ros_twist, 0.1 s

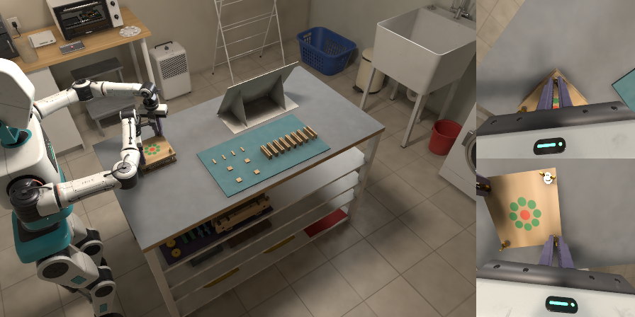R 459 48 939, -1 0 -100, -21 -98 0, 11. L 590 191 938, 0 1 -100, 84 -54 0, 11. Base. Camera 331 -1210 2132, 31 63 -72, 88 -47 -4

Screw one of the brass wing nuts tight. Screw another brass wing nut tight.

right_twist: {linear: {x: -0.005, y: -0.005, z: -0.001}, angular: {x: -0.03, y: -0.02, z: -2.10}}
right_gripper: {position: 0.000}
left_twist: {linear: {x: 0.004, y: -0.001, z: -0.001}, angular: {x: 0.02, y: -0.01, z: -2.11}}
left_gripper: {position: 0.000}
cmd_vel: {linear: {x: 0.000, y: 0.000}, angular: {z: 0.00}}
